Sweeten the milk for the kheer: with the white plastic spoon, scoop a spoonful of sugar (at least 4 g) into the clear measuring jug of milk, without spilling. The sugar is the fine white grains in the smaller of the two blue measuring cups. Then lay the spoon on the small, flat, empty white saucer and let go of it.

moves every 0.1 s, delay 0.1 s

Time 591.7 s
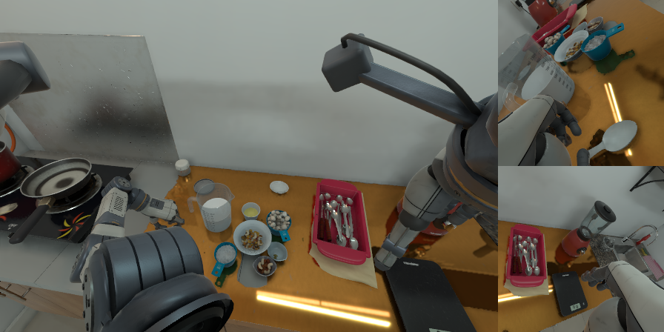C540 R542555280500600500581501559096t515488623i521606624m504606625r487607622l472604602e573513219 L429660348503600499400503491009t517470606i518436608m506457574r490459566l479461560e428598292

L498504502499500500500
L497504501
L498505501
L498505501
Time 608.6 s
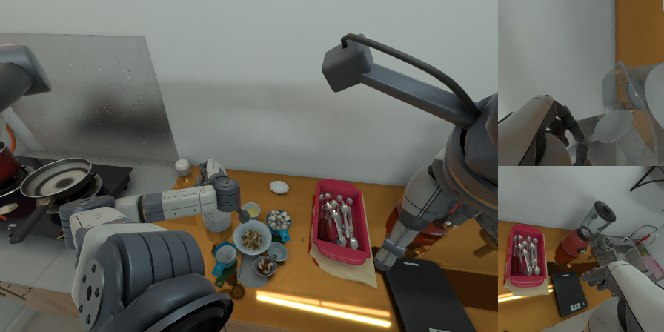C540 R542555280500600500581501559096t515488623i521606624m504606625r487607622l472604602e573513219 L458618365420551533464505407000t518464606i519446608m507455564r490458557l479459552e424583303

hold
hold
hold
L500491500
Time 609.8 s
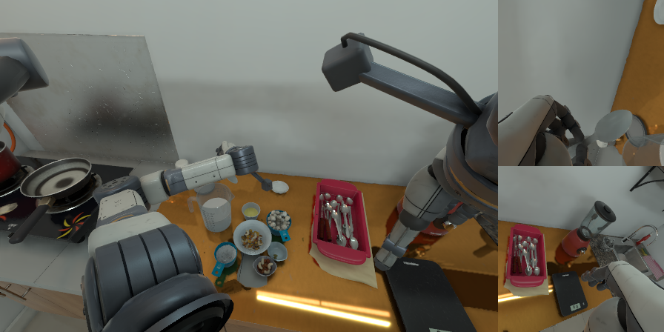C540 R542555280500600500581500559096t515488623i521606624m504606625r487607622l472604602e573513219 L475614377437574523471505404000t518464606i519446608m507455564r490458557l479459552e436582315

L538528525497497484500
L536530524495501486500
L535533523493505487500
L533535522493508488500
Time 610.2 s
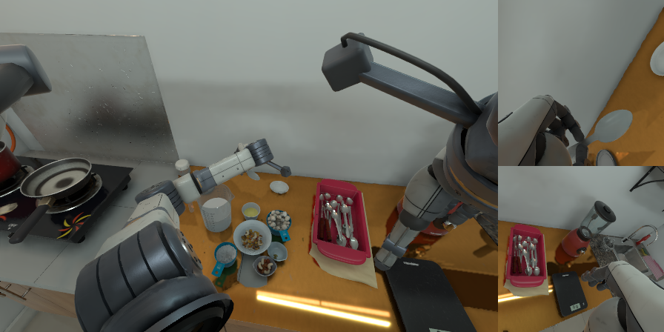C540 R542555280500600500581500559096t515488623i521606624m504606625r487607622l472604602e573513219 L492625387454588516477505403000t518464606i519446608m507455564r490458557l479459552e451591319

L532537520495508488500
L531538519499505489500
L531538519503501489500
L527534517506497490500
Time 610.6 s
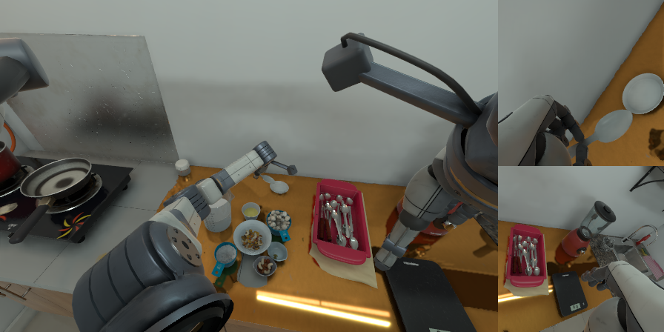C540 R542555280500600500581500559096t515488623i521606624m504606625r487607622l472604602e573513219 L507641396471595512469502405000t518464606i519446608m507455564r490458557l479459552e465595319

L523530514507495492500
L517522509506496495500
L511514504504498497500
L505507501
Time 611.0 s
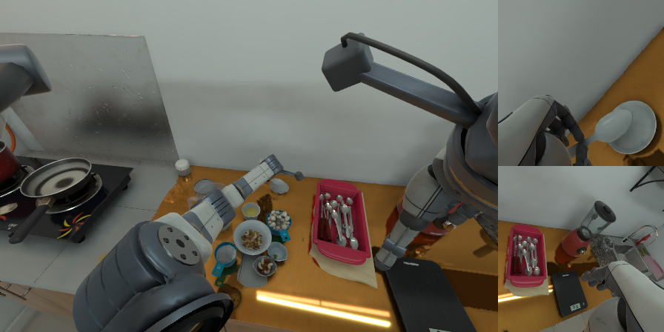C540 R542555280500600500581500559096t515488623i521606624m504606625r487607622l472604602e573513219 L517653403482597518475513404000t518464606i519446608m507455564r490458557l479459552e478597318

hold
hold
hold
hold
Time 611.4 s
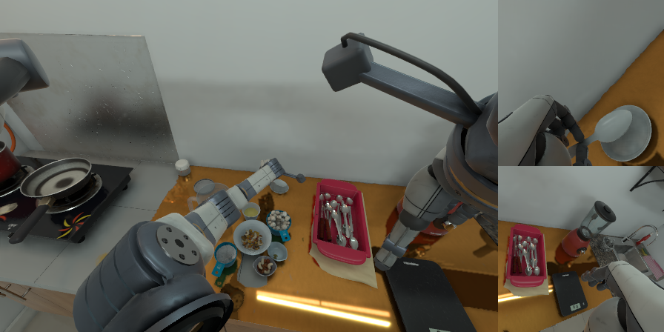C540 R542555280500600500581501559096t515488623i521606624m504606625r487607622l472604602e573513219 L518655403483597519476515404000t518464606i519446608m507455564r490458557l479459552e480597318

L500503501501500499500
L500507502502501498500
L500510502502503498500
L501511502501503498500
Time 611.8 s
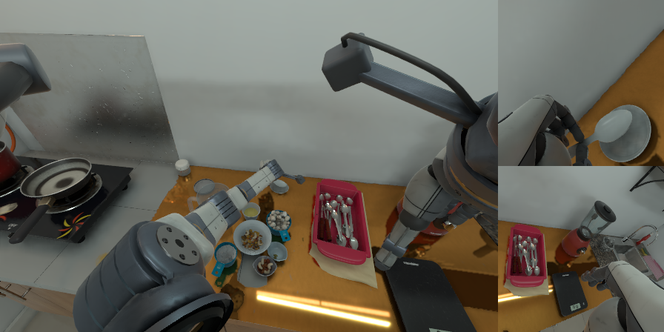C540 R542555280500600500581501559096t515488623i521606624m504606625r487607622l472604602e573513219 L518656404485597521476517404000t518464606i519446608m507455564r490458557l479459552e480598317

L501511501501502498500
L501509501
L500507500
L500503500
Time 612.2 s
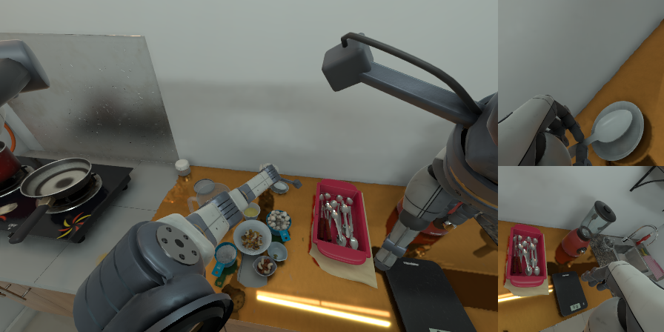C540 R542555280500600500581501559096t515488623i521606624m504606625r487607622l472604602e573513219 L519661405487597523473519406000t518464606i519446608m507455564r490458557l479459552e481598317

L500501500
hold
Lt500497499
hold
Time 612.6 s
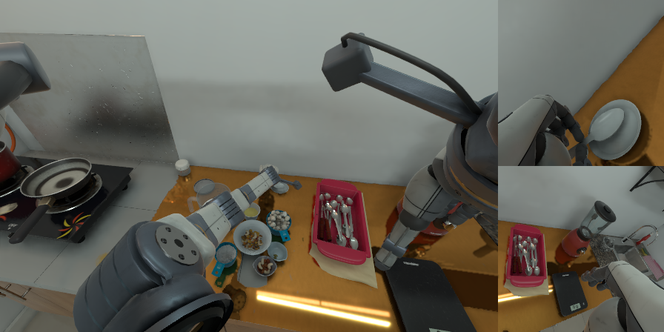C540 R542555280500600500581501559096t515488623i521606624m504606625r487607622l472604602e573513219 L519662405488597523473519406000t518464606i519446608m507455564r490458557l479459552e482598317

Lt500498499
Lt500499500i500501500
Lt500501500i500499500
Lt500504501i500496500
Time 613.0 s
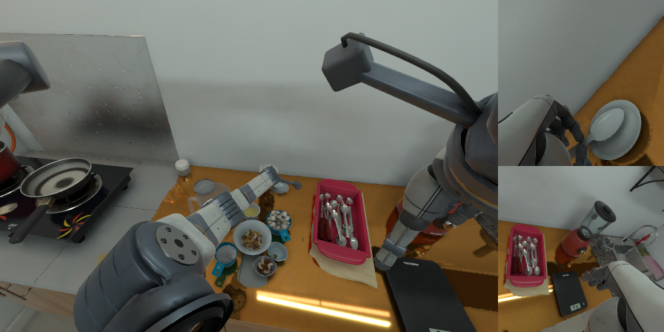C540 R542555280500600500581501559096t515488623i521606624m504606625r487607622l472604602e573513219 L519662405488597523473519406000t518464606i519446608m507455564r490458557l479459552e482598317

Lt500506501i499494500
Lt499510500i498487500m500501504r500501504l500501503
Lm500500506l500501504
Lm500500506l500501503
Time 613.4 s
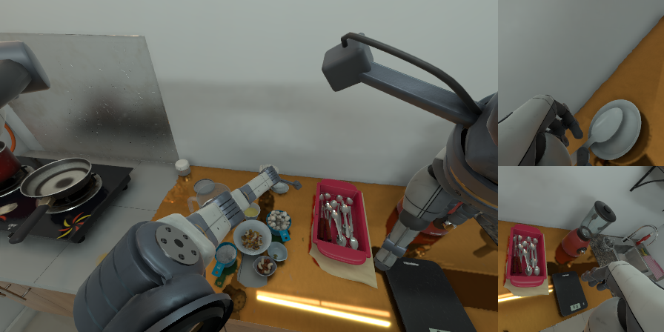C540 R542555280500600500581501559096t515488623i521606624m504606625r487607622l472604602e573513219 L519662404488597523473519406008t517470607i518439608m507456565r490458558l478459553e482598317

Lm500500506r500500502l500500502
Lr500500502l500500502
hold
L500498500r500500502l500500502
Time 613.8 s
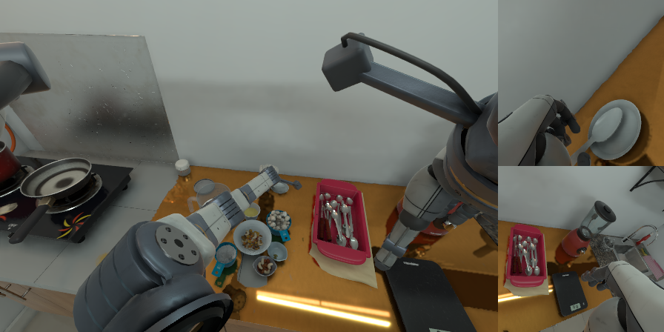C540 R542555280500600500581501559096t515488623i521606624m504606625r487607622l472604602e573513219 L519662405488597523473519406016t517475606i517432608m507456573r490459562l478460557e482598317

L500496500r500500502
L499492500l501500501
L499487500r500500502l501500501
L498478498m500500501r500501501
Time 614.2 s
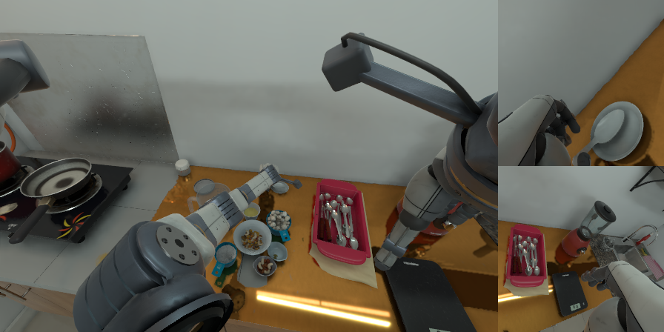C540 R542555280500600500581501559096t515488623i521606624m504606625r487607622l472604602e573513219 L519660405488597523473519406016t517475606i517432608m507456574r490459564l478460559e480598317

L496470496r500501501l500501501
L493465494
L492463491
L492462488
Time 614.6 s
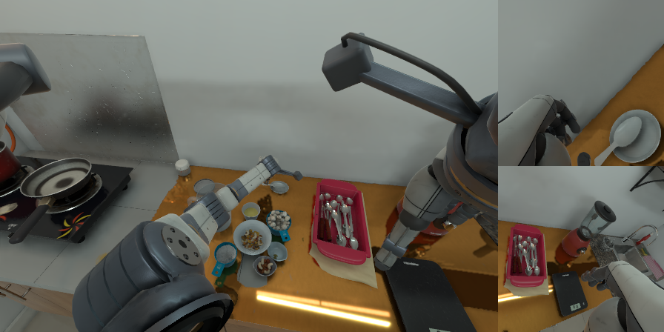C540 R542555280500600499581501559096t515488623i521606624m504606625r487607622l472604602e573513219 L517647403488597523473519406016t517475606i517432608m507456574r490460566l479461560e472598317

L491462487
L490461486e477490504
L491463486
L493473490
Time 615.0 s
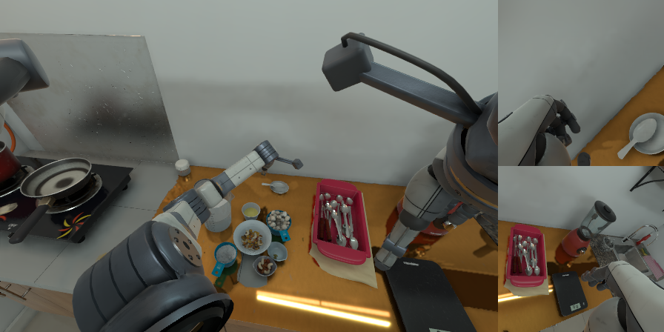C540 R542555280500600499581501559096t515488623i521606624m504606625r487607622l472604602e573513219 L513630397488596523473519406016t517475606i517431608m507456575r490460566l478461560e461596318

L496483495
L498492498
hold
hold
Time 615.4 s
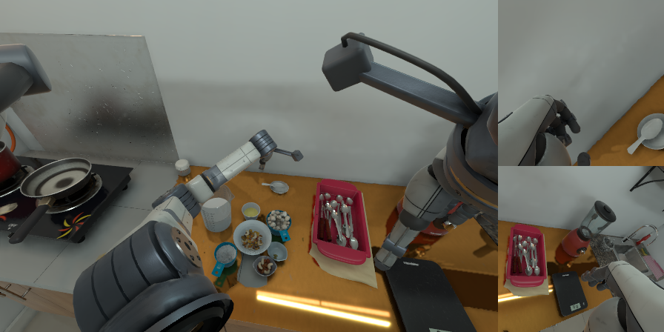C540 R542555280500600499581501559096t515488623i521606624m504606625r487607622l472604602e573513219 L511622394488597523473519406016t517475606i517431608m507456575r490460566l478461560e457593319

hold
hold
hold
hold
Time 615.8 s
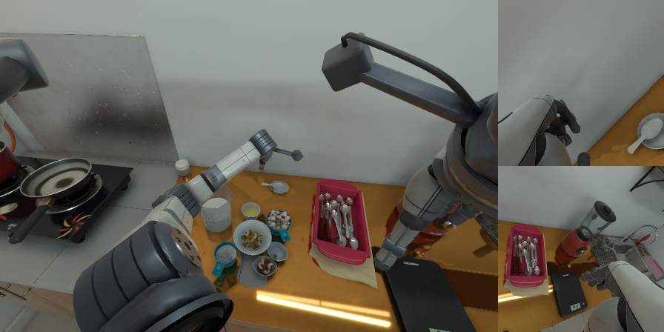C540 R542555280500600500581501559096t515488623i521606624m504606625r487607622l472604602e573513219 L511622394488597523473519406016t517475606i517431608m507456575r490460566l478461560e457593319

hold
hold
hold
hold
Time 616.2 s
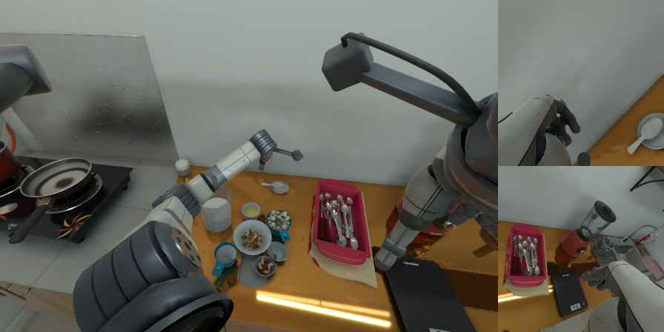C540 R542555280500600500581501559096t515488623i521606624m504606625r487607622l472604602e573513219 L511622394488597523473519406016t517475606i517431608m507456575r490460566l478461560e457593319

hold
hold
hold
hold
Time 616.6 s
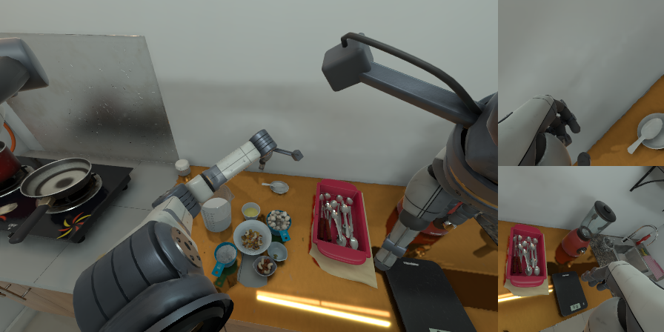C540 R542555280500600500581501559096t515488623i521606624m504606625r487607622l472604602e573513219 L511622394488597523473519406016t517475606i517431608m507456575r490460566l478461560e457593319

hold
hold
hold
hold
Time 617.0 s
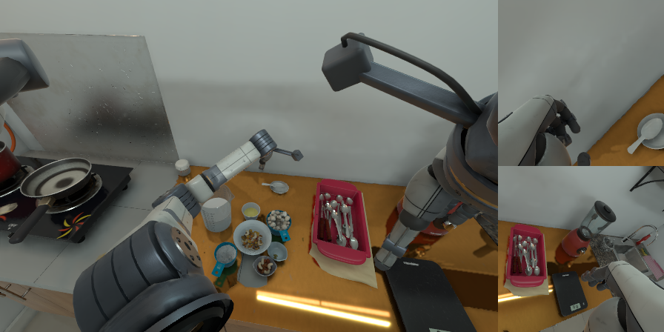C540 R542555280500600500581501559096t515488623i521606624m504606625r487607622l472604602e573513219 L511622394488597523473519406016t517475606i517431608m507456575r490460566l478461560e457593319

done
